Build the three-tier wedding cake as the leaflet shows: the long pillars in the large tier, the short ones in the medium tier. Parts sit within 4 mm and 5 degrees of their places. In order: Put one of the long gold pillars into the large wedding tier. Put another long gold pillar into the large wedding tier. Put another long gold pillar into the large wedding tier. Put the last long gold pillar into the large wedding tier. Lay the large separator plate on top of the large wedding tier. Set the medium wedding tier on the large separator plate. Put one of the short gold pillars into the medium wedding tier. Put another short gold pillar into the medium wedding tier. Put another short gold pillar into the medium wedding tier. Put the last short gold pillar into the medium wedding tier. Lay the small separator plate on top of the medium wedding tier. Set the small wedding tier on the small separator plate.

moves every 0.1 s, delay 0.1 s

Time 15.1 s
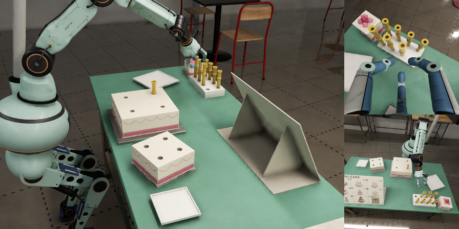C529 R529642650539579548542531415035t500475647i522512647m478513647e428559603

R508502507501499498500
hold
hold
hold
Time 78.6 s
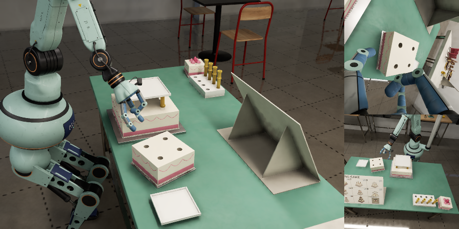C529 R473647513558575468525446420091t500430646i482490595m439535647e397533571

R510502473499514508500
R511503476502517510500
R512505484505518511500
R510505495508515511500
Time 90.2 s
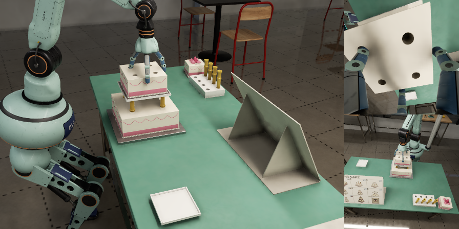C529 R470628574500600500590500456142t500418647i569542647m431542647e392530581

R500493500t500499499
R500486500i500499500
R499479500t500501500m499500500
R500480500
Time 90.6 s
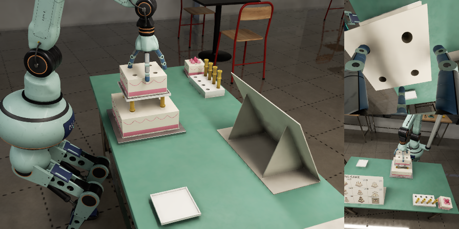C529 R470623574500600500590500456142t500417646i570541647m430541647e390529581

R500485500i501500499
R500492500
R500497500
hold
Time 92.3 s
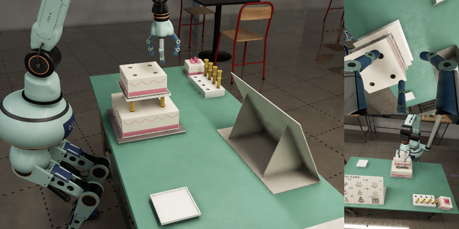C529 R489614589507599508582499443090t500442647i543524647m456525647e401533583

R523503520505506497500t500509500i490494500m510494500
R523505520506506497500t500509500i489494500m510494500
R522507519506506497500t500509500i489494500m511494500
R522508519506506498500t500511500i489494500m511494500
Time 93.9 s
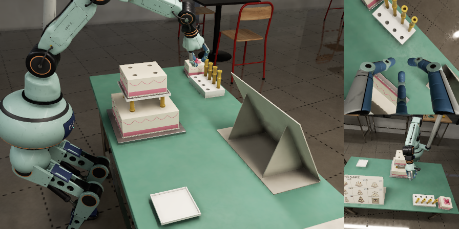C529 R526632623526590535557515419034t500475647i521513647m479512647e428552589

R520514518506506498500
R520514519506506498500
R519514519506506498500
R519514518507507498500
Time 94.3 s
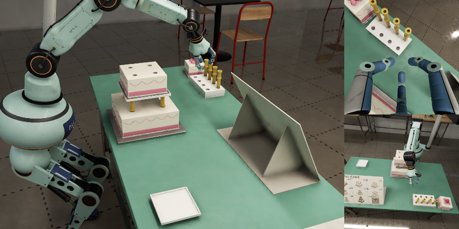C529 R536639632532586541549522415035t500474647i522513647m479512647e434559592

R520514518507506497500
R519514519506506497500
R518514519505506498500
R517512517505506498500
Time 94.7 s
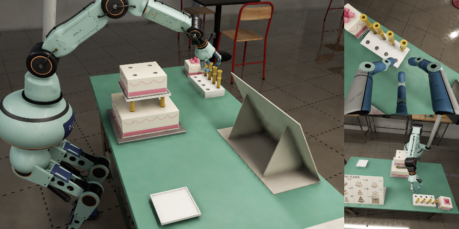C529 R544644639538581544542527414035t500474647i522513647m479512647e440566595

R515510514505505498500
R512508511504504498500
R508506508
R505503505502502499500
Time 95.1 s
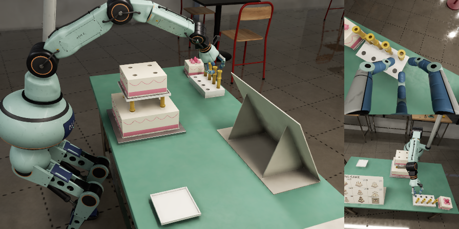C529 R549648644542578546538531413035t500474647i522513647m479512647e443572597

R502502502
hold
hold
hold
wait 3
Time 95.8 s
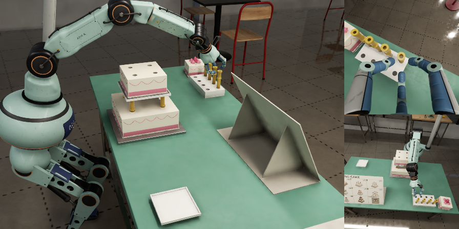C529 R550648645543577546537532413035t500474647i522513647m479512647e443572597

R504510505
R508520510500499500500
R508523511
R507520508
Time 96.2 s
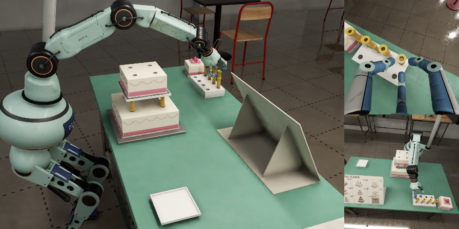C529 R553655648542578547538532413035t500474647i522513647m479512647e446578599

R505516506
R504512505
R502506503
hold
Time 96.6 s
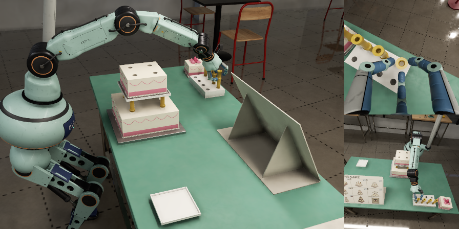C529 R554660650542578547538532413035t500474647i522513647m479512647e448584600

hold
R500500500t500506500i495497500m505497500
Rt500512500i490494500m510494500
Rt500512500i490494500m510494500
Rt500503499i495497498m505497498
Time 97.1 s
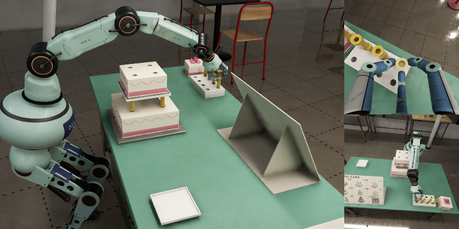C529 R554660650543577547538532413019t500483647i516509648m485509647e448583600

Rt500506496i491494494m509495494
Rt500510494i486491491m513493492
Ri487492493
Rm511494494
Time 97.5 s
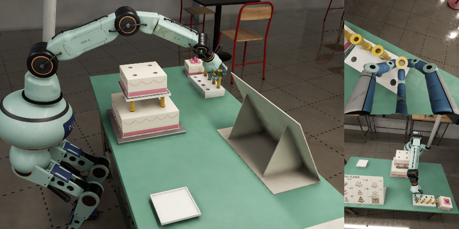C529 R554660650542578547538532413017t500483646i515508646m487507645e448583600

Rt500506497i492495495m506497497
hold
hold
Ri492494496
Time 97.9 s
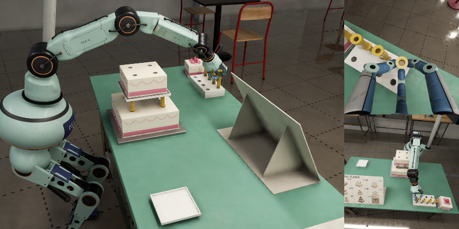C529 R554660650542578547538532413017t500483646i515509646m487507645e448584600

hold
R501500501
hold
R501500500
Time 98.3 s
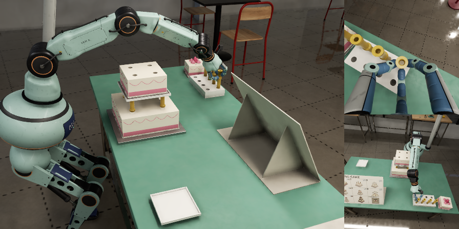C529 R554660650542578547538532413017t500483646i515509646m487507645e449584600

hold
hold
R500492501i492493495m505497498
R500484501
R500474500500501500500
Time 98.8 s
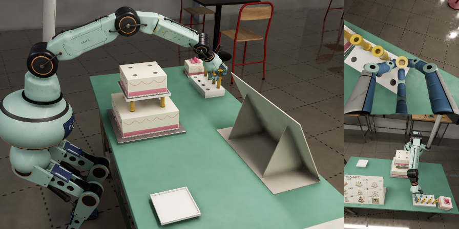C529 R554657650542578547538532413017t500483646i515509646m487507645e448582600

R498468497
R490462490499503501500t500507497i491492495m506497498
R480461482499504501500t500506497i494492496
R472461477499505501500t500507497i493491496m504498498
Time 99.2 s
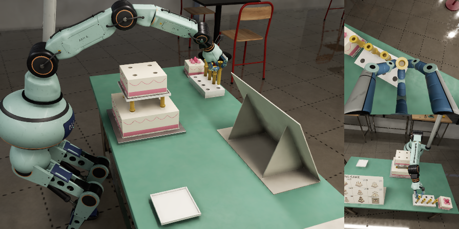C529 R552644647543578545534531411013t500484646i514509646m491505644e442570598

R468466474498504502500t500508496i492490495m505498497
R465468472498504503500t500509496i490490494m506497496
R464469472498504503500t500510495i489489493
R464469472498504502500
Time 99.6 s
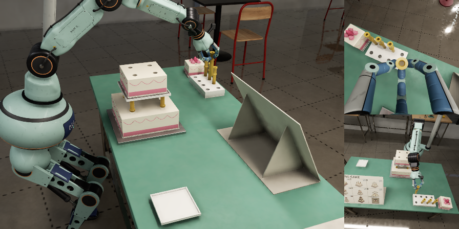C529 R535627634545580540527530409012t500484646i514508646m493504643e427551592

R464469472498504502500i490489493m503497498
R463469472498503503500
R464471473498503503500
R463471473498504503500
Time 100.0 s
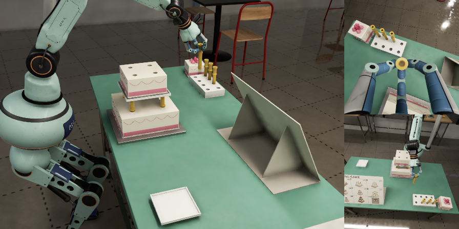C529 R522616624545582536522529407012t500484646i514508646m493504642e410538587

R463470472498504502500
R463471473499504502500
R461472472499504503500
R460475472498505503500i490488493m502498499
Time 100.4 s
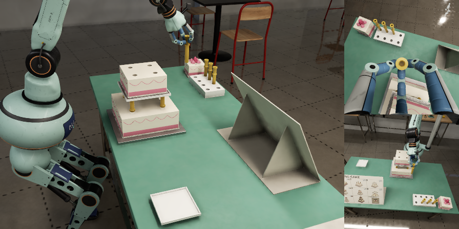C529 R505603612545583532516528405012t500484646i514508646m493504642e391530583

R460478472498505503500
R458481471498505503500
R456486470499505503500
R457493472499505503500
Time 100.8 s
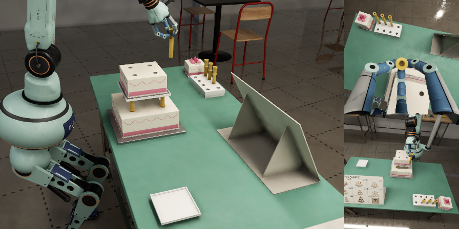C529 R485594599545585527507527404012t500484646i514508646m493504643e372526582

R460500474498505503500
R471504481i490487493m501498500
R481505488499502502500
R491504494
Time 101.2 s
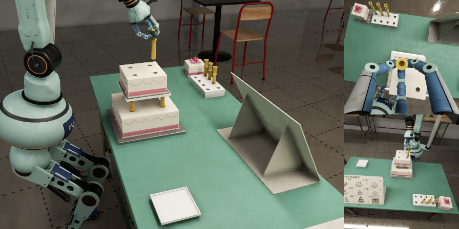C529 R472594591545586524502526403012t500484646i514508646m493504643e359526585

hold
hold
hold
hold
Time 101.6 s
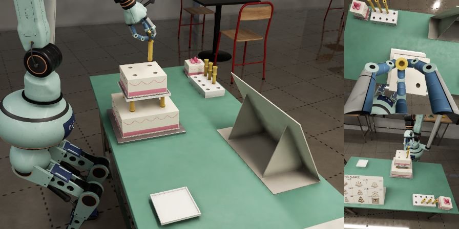C529 R471595590544587523501525403012t500483646i514508646m493503643e359526585

hold
hold
R498503500502503499500
R496507500504505498500t501510495m500499499
R495508500504506497500
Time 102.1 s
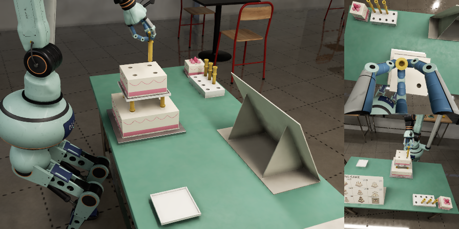C529 R470597590546586524498528404012t500483646i514508646m493503643e358526585

R496508499503506497500
R498508499
R499509500
R500509500
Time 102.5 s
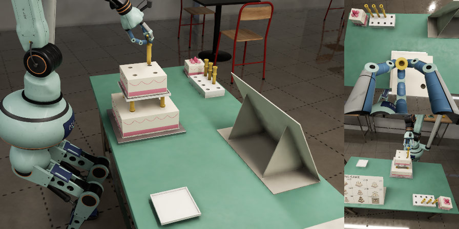C529 R469600590549584524494530405012t500483646i514508646m492503643e355526586

R500507500
R500507500t501510495i490489493m499499500
Rm502500499
hold
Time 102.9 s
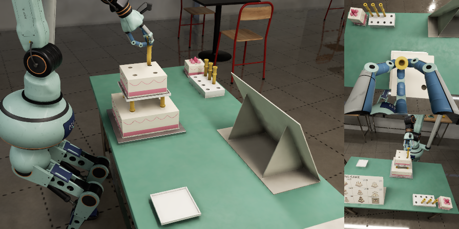C529 R469602590550584524494531405011t500484645i514507646m493503642e356526586

hold
R500498501
R500494501
R500491500t501508498i492491495m500501501
R500490500t501506498i493493496m498501501
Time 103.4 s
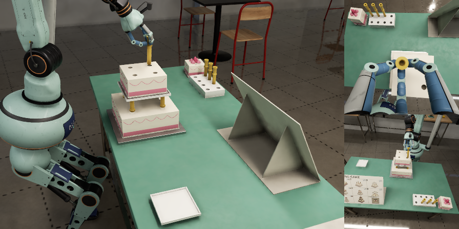C529 R469600590549584524494530405011t500483645i515508646m493503642e355526586

R501491500t501507497i493492495
R500493500t500504498i495495497m498502501
R500496500
Rm499501501
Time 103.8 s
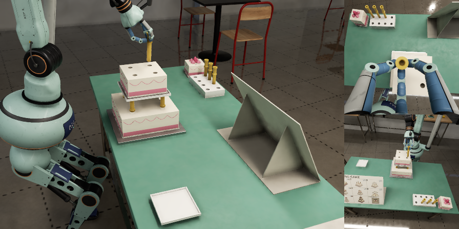C529 R469597590549584524494530405013t500483646i514509646m491505643e355526586

Rt500505498
hold
Ri496494497
Rt500506498i495493497m500499500
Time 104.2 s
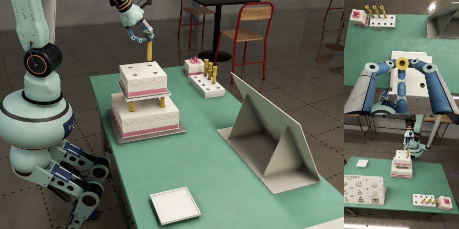C529 R469597590549584524494530405014t500483646i514509646m491505643e355526586

Rt500507497i493492496m502498499
Rm503498499
Rt500504498i495494497m499501500
hold
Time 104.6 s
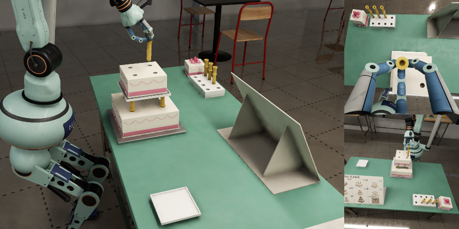C529 R469597590549584524494530405013t500483646i514509646m492504643e355526586

Rt500506497i494493496m501500500
R500503499498497499500t500505498i496494497m499501501
R500506499497495498500
R500507499496495497500
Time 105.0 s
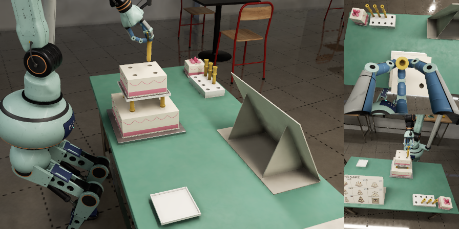C529 R469598590550584523498528404013t500483646i514509646m492505643e355526586

R499507499496495498500
R499508500
R500509500499499499500t500506498i495493497m501500500
R500509500t500507497i493492496m502499499
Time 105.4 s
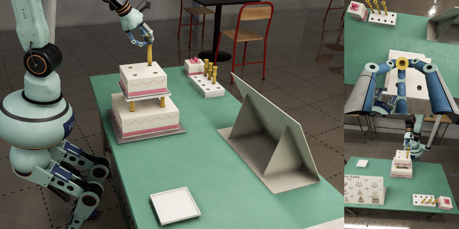C529 R469601589551583523503524403013t500483646i514509646m491505644e355526586

R500507500500500500500m503498499
R500504500t500504498i496494497m499500500
hold
Rt500505498i495493497
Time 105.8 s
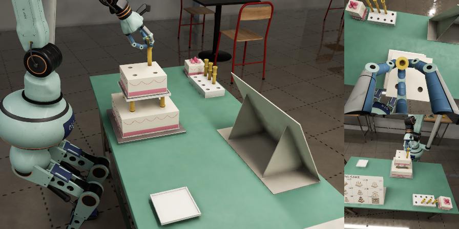C529 R469603589550583523503524403013t500483646i514509646m492505643e356526585

Rt500504498i496494498
R500501500
R500510500
R500520500
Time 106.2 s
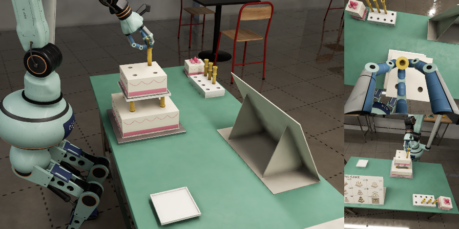C529 R469605589551583523503524403014t500483646i515509646m491505643e356526585

R500528500
R500531500
R500527500
R500520500
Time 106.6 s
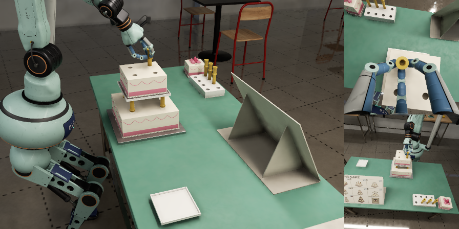C529 R469617589550583523503524403014t500483646i515509647m491505643e361526585

R499514500t500505498i495494497
R499508500t500504498i496494497m498501501
R500504500m499500500
hold
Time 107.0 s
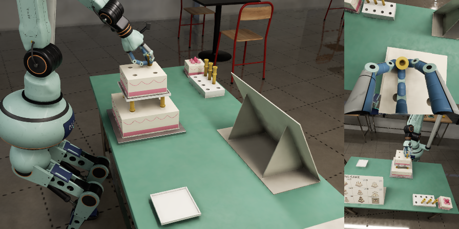C529 R469621589551583522503524403014t500483646i515509646m491505643e364526584

Rt500505498
Rt500506498i495493497m501500500
Rt500503499i497496498m500500501
Rt500501499i499499499m500500501
Rt500499500i501500500m499501500
Rt500497500i503501500m496502500
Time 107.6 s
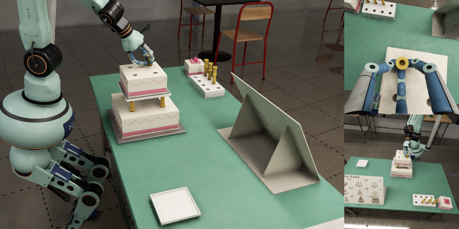C529 R469621589551583522503524403014t500482646i515509646m491505644e364526584

Rt500495500i505502500m494503500
Rt500492500i507503500m489507502
Rt500495500i505503500m487508503
Rm490507503
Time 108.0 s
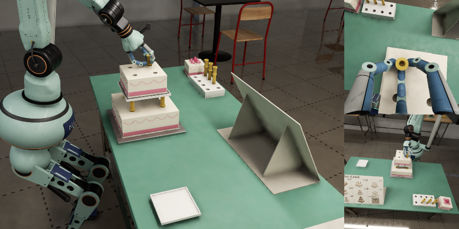C529 R469621589551583522503524403028t500476646i520511646m485509644e364526584

Rm494504502
Rm494504503
Rm493504503
Rm492504504
Rm492505504
R499500500m491505504
R494490498m491506504
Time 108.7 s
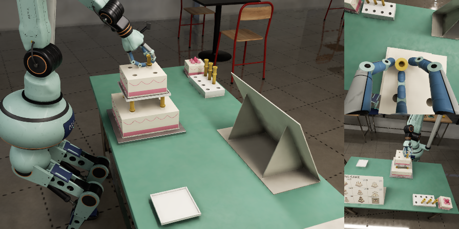C529 R469621589551583522503524403032t500475646i522513646m481511645e363526584

R490479496m490506503
R487470496501499500500m497502500
R489468499m503498498
R499471509502497501500m505497498
